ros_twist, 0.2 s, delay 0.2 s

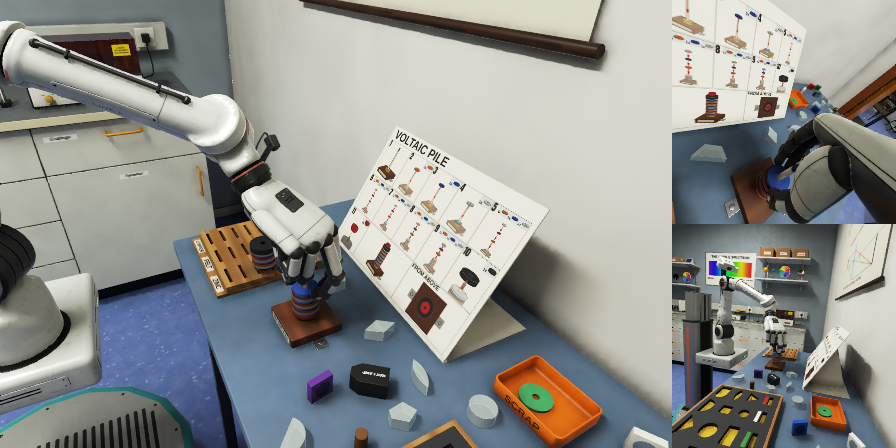R 553 -253 97, 0 0 -100, 59 -81 0, 37, tips 22 36 177, 34 94 178, 9 95 178, -15 61 79, -31 59 72. Camera 326 -806 576, 39 76 -52, 90 -45 2

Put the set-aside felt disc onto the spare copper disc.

twist: {linear: {x: -0.002, y: 0.002, z: -0.003}, angular: {x: 0.00, y: 0.00, z: 0.00}}
gripper: {position: 0.041}
thumb: {thumb_x: 0.000, thumb_y: -0.006, thumb_z: 0.005}
index: {index_x: 0.001, index_y: 0.017, index_z: -0.001}
middle: {middle_x: 0.000, middle_y: 0.016, middle_z: -0.001}
ring: {ring_x: 0.000, ring_y: 0.000, ring_z: 0.000}
little: {little_x: 0.000, little_y: 0.000, little_z: 0.000}
